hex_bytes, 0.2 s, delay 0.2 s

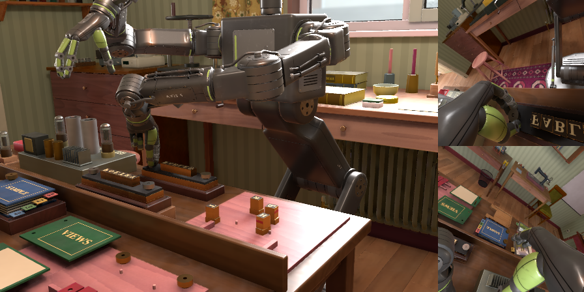R -314 86 1076, 0 100 0, -74 0 -67, 96, tips 15 -12 123, 21 106 124, 4 106 125, -13 107 122, -28 104 102. L -186 326 1111, 1 100 -1, 2 -1 -100, 16, tips 16 -31 124, 24 -63 125, 6 -62 125, -9 -40 58, -21 -41 53. Base. Camera 375, -1 25 97, 100 3 0

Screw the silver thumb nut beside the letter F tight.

7FC80180180080080000080080080080080080080080080080080080080080080080080080080D7FD9E9FC37F48078088008008008008008007FC7EF7F3800800800800800800
